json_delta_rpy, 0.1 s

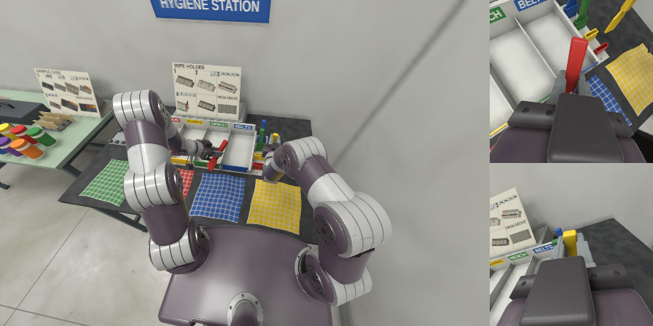R 590 -43 226, 100 -2 -7, -3 -99 -12, 23. L 502 224 173, 52 -49 -70, -68 -73 1, 23. Base. Camera 15 13 805, 57 9 -82, 16 -99 0

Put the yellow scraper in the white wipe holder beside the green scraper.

{"right": {"position": {"x": 4.0, "y": 12.3, "z": -0.3}, "rotation": {"roll": -1.5, "pitch": -0.8, "yaw": 0.4}, "grip": 0.15}, "left": {"grip": 0.14}}
